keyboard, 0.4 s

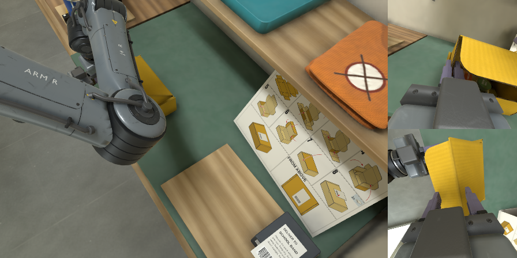R -242 652 557, 1 97 26, 83 -15 54, 61. L -290 740 659, 79 6 61, 62 -8 -78, 9. Base. Camera 1638, 0 87 50, 100 1 0

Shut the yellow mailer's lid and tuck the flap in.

R> f22 w13 k1 q1 L> a2 s1 z6
